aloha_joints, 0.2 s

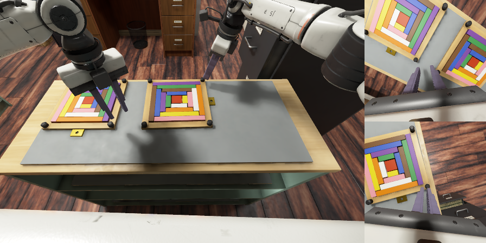R joints 91 8 -98 37 -75 76 -43, 653 -83 62, 8 21 -97, 94 -34 0, 10. L joints 84 48 -78 110 89 -99 -78, 432 206 98, 0 0 -100, 65 -76 0, 34. Torso joints 303. Base. Head 2 55. Camera 142 2 461, 58 2 -82, 3 -100 0
[1.472, 0.832, -1.353, 1.911, 1.556, -1.728, -1.366, 0.27, 1.590, 0.139, -1.702, 0.645, -1.302, 1.334, -0.752, 0.08, 0.303, 0.000, 0.000, 0.000, 0.029, 0.958]

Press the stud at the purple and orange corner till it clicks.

[1.498, 0.846, -1.333, 1.910, 1.584, -1.758, -1.378, 0.48, 1.649, 0.252, -1.726, 0.848, -1.319, 1.383, -0.655, 0.31, 0.303, 0.000, 0.000, 0.000, 0.030, 0.958]
